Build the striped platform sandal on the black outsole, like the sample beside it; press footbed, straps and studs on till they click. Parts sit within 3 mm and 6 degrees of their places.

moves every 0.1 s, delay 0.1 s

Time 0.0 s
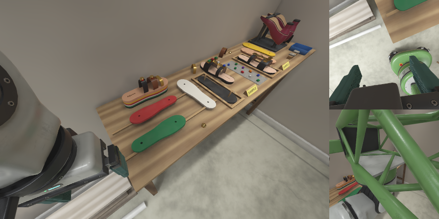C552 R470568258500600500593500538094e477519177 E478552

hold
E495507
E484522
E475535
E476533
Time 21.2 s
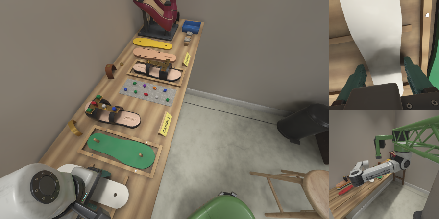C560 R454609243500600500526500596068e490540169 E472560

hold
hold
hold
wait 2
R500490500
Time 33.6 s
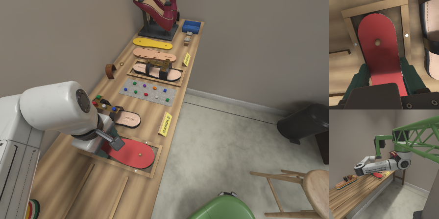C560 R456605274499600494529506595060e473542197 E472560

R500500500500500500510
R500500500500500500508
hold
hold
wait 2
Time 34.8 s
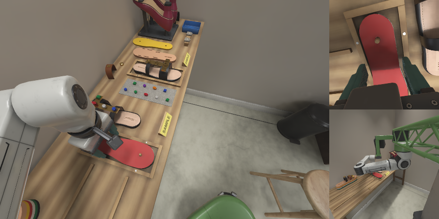C560 R456600276498600494540506592068e472539198 E472560

R505480521501545500500e494494516
R505484522501549499500e495502517
R505486522500550499500e495504518
R505487523500550499500e496506517
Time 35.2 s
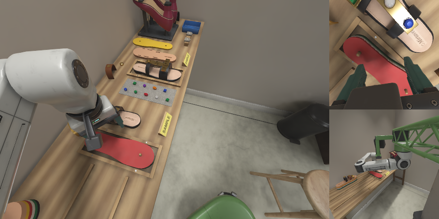C560 R458593285496600497589504546074e470538205 E472560

R505486523500549499500e496503517
R505487521501547499500e496500517
R505490517500538500500
R503493511500526500500
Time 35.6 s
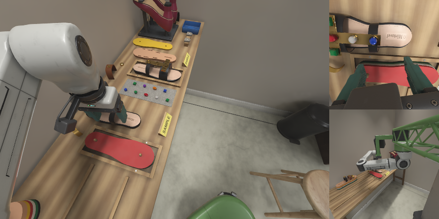C560 R460588294497600500598503483074e468538212 E472560

R501496506500513500500
hold
hold
hold
Re501506499
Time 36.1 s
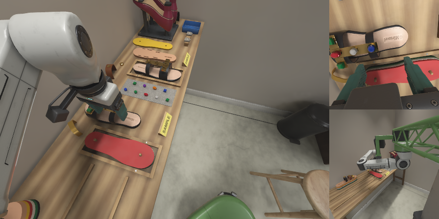C560 R460587295497600501596503471074e468538213 E472560

Re502515501
R501500500e503521503
Re502516503
hold
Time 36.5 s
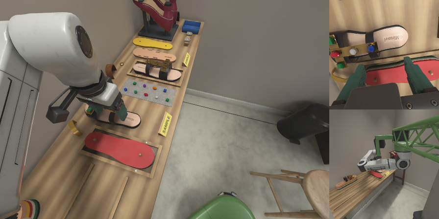C560 R460587295497600501596503472074e469544214 E472560

hold
hold
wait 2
B502498500
B506495500
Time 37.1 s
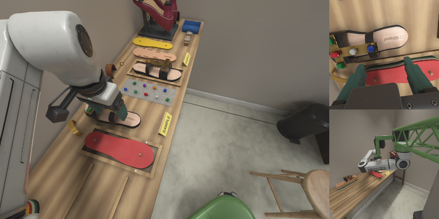C560 R460587295497600501596503472074e469544215 E472560

B511491500
B515488500
B519484500
B522481500
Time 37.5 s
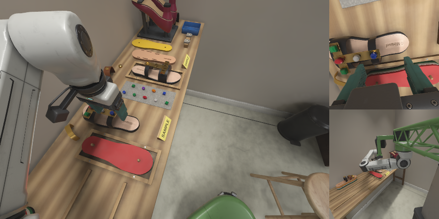C560 R460587295497600501596503472074e469544216 E472560

B526478500
B530475500
B533473501
B535471501
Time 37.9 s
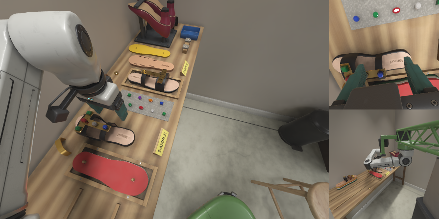C560 R460587295497600501596503472074e469544216 E472560

B537469500
B540467500
B541465500
B542465500
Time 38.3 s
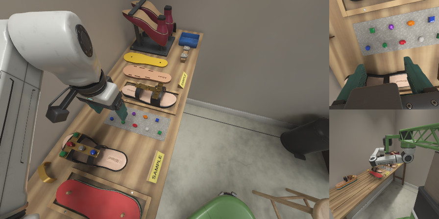C560 R460587295497600501596503472074e469544217 E472560

B542465500
B542465500
B541465500
B541466500
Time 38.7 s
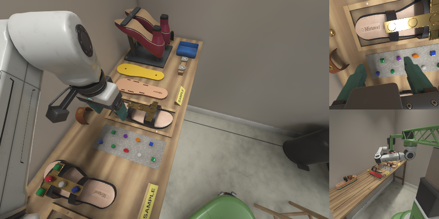C560 R460587295497600501596503472074e469544217 E472560

B539467500
B537469500
B535471500
B533473500
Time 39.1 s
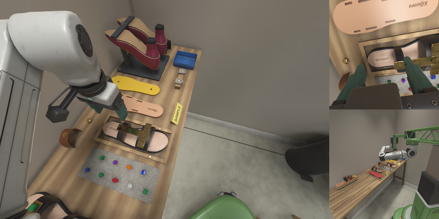C560 R460587295497600501596503472074e469544217 E472560

B530475500
B526478500
B522481501
B519485501
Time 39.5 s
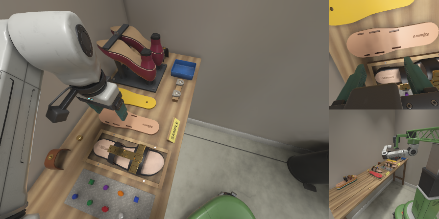C560 R460587295497600500596503472074e469544215 E472560

B515488500
B510491499
B505495500
hold
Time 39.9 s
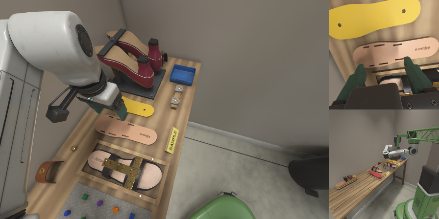C560 R460587295497600500596503472074e469544214 E472560

hold
hold
hold
E512501
E536503
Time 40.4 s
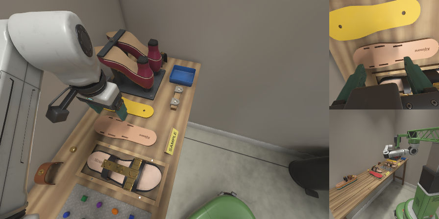C560 R460587295497600501596503471074e469544214 E472560

E568506
E601509
E627511
E643512
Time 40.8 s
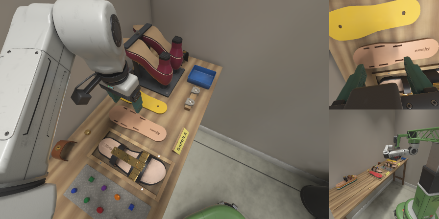C561 R481586305497600502583503444074e465544226 E490562

E647513
E640512
E621511
E592508
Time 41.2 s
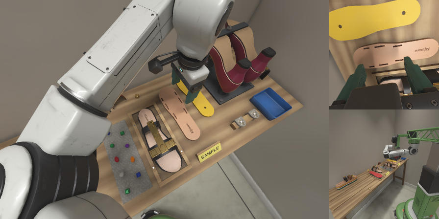C565 R527585305499600503535503406074e467543250 E525565

E556505
hold
hold
hold
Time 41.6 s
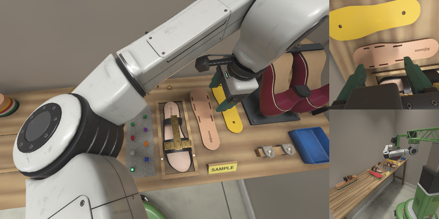C566 R544585297499600503510503401074e473542258 E540566

hold
hold
hold
R505503500500510500500e499489502
R510507499500522500500e504487505
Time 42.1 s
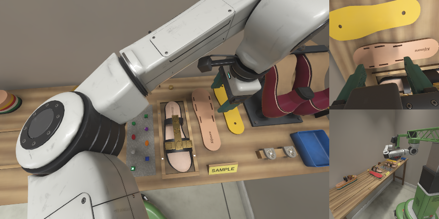C566 R545585297500600503505503400074e473541259 E540566

R517513499499537500500e509493507
R523517499499548500500e516501509
R526519499499554500500e519503510
R526519499499556500500e520503510
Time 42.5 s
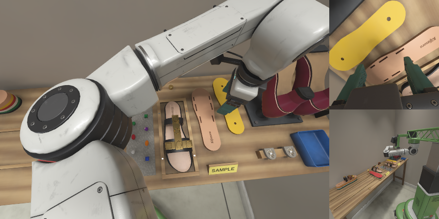C566 R554592296501600502444502417074e478540262 E540566

R526519499499556501500e521503510
R525518499500553501500e523502510
R520515499500543501500
R514510499500530500500
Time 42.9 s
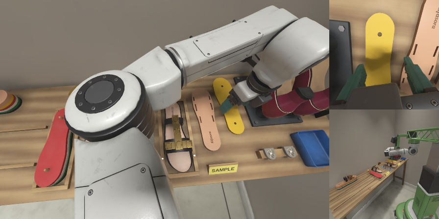C566 R564600296500600500403500476074e487541266 E540566

R507505500500516500500
R502501500
hold
hold
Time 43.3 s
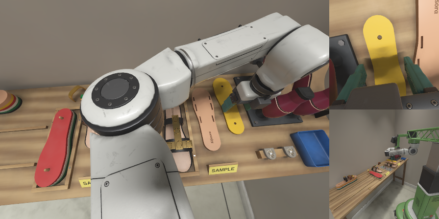C566 R566601296500600500400500491074e489541267 E540566

R500506500
R499513500
R499517500
R499515500
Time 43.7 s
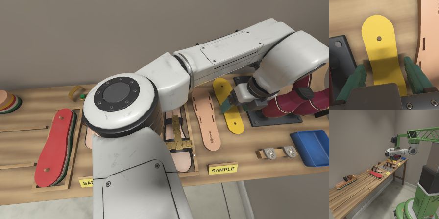C566 R566605296500600500400500490074e489544266 E540566

R500512500
R500507500
R500503500
hold
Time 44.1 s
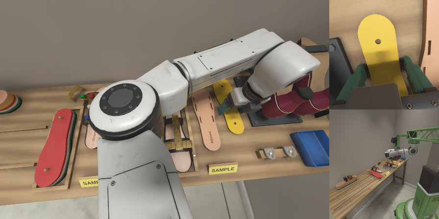C566 R566609296500600500400500490074e489546266 E540566

hold
R500499500500499500478
hold
hold
hold
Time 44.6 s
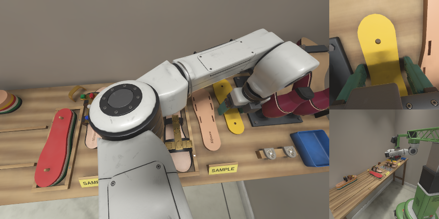C566 R565609296500600500401500489072e489546266 E540566

hold
hold
hold
R500500499500500500491
hold
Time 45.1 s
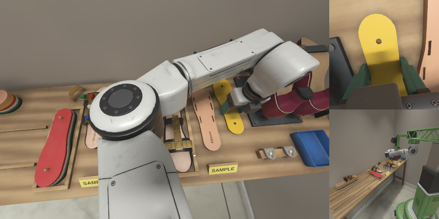C566 R566609296500600500401500489060e489546266 E540566

R500500500
hold
R500498500
R500490500
R497479499500499500500
R485466497500493500500e484480498
